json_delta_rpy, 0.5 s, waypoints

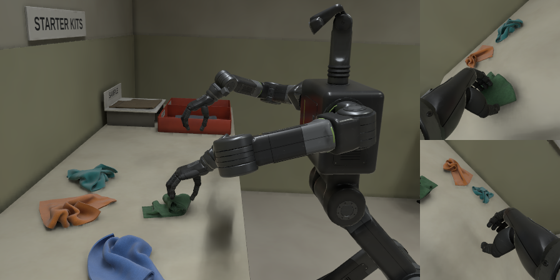R 455 -311 203, 9 1 -100, 99 15 9, 40, tips 15 19 124, 21 74 125, 4 74 125, -13 75 122, -28 77 109. L 479 3 52, 16 0 -99, -99 1 -16, 49, tips 15 -15 125, 21 -78 125, 4 -79 125, -12 -79 122, -27 -81 109. Base. Camera 408 1170 602, -1 -96 -29, -100 0 4

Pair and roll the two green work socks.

{"right": {"position": {"x": -0.1, "y": -0.1, "z": -0.5}, "thumb": {"thumb_x": 0.1, "thumb_y": -0.2, "thumb_z": 0.0}, "index": {"index_x": 0.0, "index_y": 0.5, "index_z": -0.3}, "middle": {"middle_x": 0.0, "middle_y": -0.3, "middle_z": -0.3}, "little": {"little_x": 0.1, "little_y": 0.1, "little_z": 0.0}}, "left": {"position": {"x": -2.9, "y": 0.8, "z": -28.6}, "rotation": {"roll": 0.0, "pitch": -3.4, "yaw": -0.7}, "thumb": {"thumb_x": 0.1, "thumb_y": 0.2, "thumb_z": 0.0}, "index": {"index_x": -0.4, "index_y": 0.3, "index_z": 0.4}, "middle": {"middle_x": 0.0, "middle_y": -0.1, "middle_z": 0.0}, "ring": {"ring_x": 0.0, "ring_y": -0.2, "ring_z": 0.0}, "little": {"little_x": -0.1, "little_y": -0.2, "little_z": 0.0}}, "base": {"forward": 0.0, "left": 0.1, "turn_left": 0.0}}
